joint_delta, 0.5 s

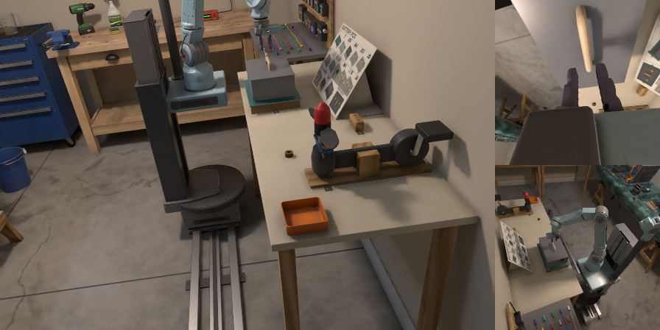R joints 53 9 18 117 -20 63 -140, 370 -225 1056, 0 0 -100, 100 0 0, 24. Torso joints 500. Base. Camera 220 -1947 1539, 1 85 -52, 99 -8 -11

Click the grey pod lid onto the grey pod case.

R530436482505503570416500 B500500500
